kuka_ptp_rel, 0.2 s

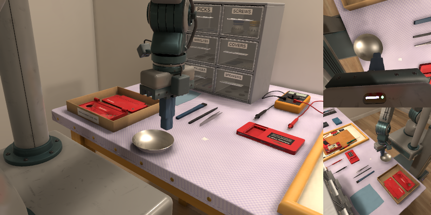R joints -74 24 26 126 -20 33 123, 14 395 801, 0 1 -100, 13 99 1, 0. Torso joints 415. Camera 327 -10 1046, -58 72 -38, 77 64 3

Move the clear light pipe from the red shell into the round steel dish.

PTP_REL {A1 0.53, A2 0.86, A3 -0.31, A4 -1.19, A5 -0.23, A6 0.38, A7 -0.83}
GRIP(14.9)
